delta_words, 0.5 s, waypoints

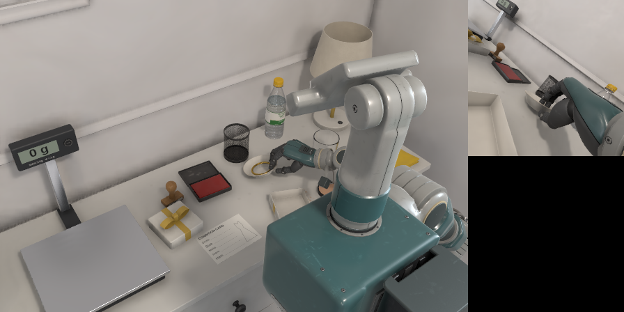R 141 919 1029, -53 80 28, -71 -60 37, 7, tips 15 33 124, 24 56 126, 7 55 125, -10 42 58, -21 41 53. Camera 965, 1 65 76, 100 -2 0

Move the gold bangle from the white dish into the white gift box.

R left 2 up 22 away 1 tipnear 2 tipright 4 close 7t501505499i500497499m500499499r500500500l500500500
